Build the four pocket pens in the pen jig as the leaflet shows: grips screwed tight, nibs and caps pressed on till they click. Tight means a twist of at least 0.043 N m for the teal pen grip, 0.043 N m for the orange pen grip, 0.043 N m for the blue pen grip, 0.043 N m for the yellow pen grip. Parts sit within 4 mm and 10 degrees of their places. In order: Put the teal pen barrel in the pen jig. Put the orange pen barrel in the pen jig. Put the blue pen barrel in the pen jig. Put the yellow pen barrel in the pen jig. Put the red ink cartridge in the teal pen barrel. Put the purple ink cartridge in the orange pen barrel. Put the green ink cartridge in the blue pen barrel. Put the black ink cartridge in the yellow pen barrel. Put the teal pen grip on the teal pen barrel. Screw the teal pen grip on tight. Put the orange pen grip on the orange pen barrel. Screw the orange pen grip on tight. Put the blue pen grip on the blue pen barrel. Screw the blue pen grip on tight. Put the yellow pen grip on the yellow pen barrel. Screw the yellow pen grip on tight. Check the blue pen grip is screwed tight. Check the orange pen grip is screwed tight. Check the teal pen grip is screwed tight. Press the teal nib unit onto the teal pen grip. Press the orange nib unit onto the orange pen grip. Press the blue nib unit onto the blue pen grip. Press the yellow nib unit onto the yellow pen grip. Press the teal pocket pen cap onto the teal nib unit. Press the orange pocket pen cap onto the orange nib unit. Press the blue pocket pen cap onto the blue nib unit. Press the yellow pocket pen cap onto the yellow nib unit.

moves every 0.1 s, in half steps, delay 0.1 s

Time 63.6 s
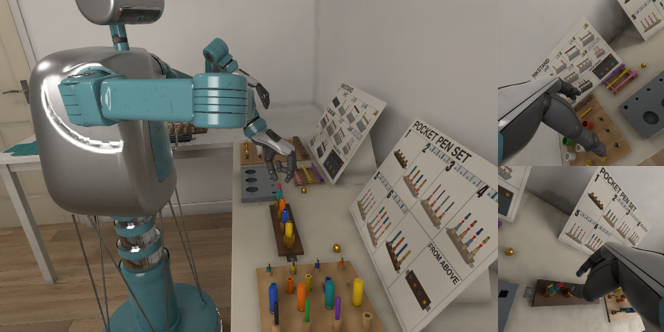C524 R514592436500600500588500453009t515530624i515564625m506543574e480526374 L494566532500600500400500497096t515512623i521394624m504394625e449562585

R518484397
R517488394
R517490394
R517492394
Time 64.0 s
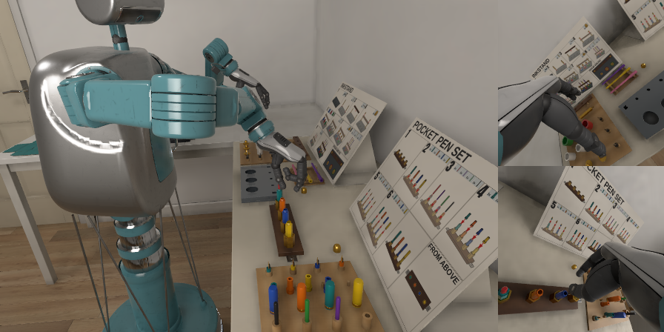C524 R517589413500600500589500453009t515530624i515564625m506543574e466525356 L494566532500600500400500497096t515512623i521394624m504394625e449562585

R517494394
R518494393
R518496393
R517498394
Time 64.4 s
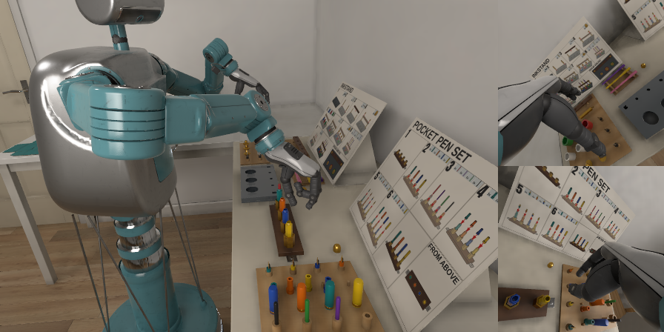C524 R521587390500600500589500454009t515530624i515564625m506543574e451526344 L494566532500600500400500497096t515512623i521394624m504394625e449562585

R517502394e444498470
R518504393 Le502496501
R520504394
R516508396
